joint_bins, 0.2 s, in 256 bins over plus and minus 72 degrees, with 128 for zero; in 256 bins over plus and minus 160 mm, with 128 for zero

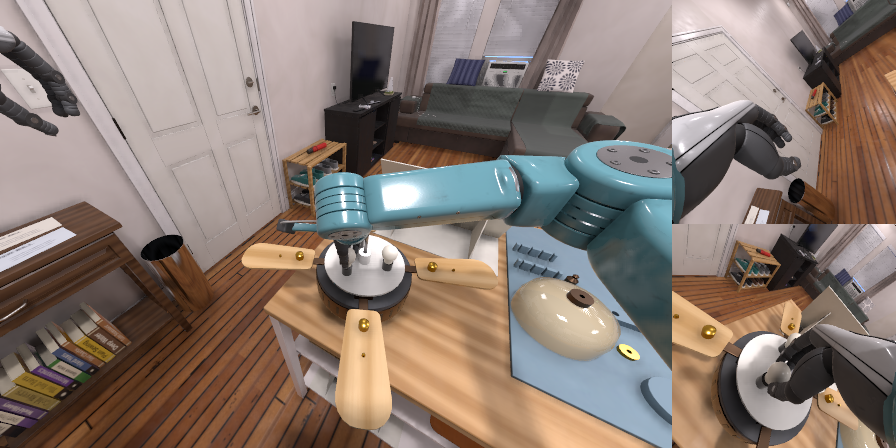R joints 108 14 -97 106 61 -95 110, 505 -25 191, 0 0 -100, 95 -31 0, 27, tips 13 25 124, 21 68 126, 4 66 125. L joints 141 75 -90 109 80 -79 36, 507 388 466, 34 1 -94, -94 -5 -34, 26, tips 15 -26 124, 21 -68 125, 5 -68 125. Torso joints 259. Base. Head 0 39. Camera 173 0 544, 78 0 -63, 0 -100 0

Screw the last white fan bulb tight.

128 133 128 132 125 136 117 69 126 120 130 128 134 130 128 130 129 128 128 128 128 128 128 128 70 128 128 128 128 128 128 128 128 128 128 128 128 128 128 128
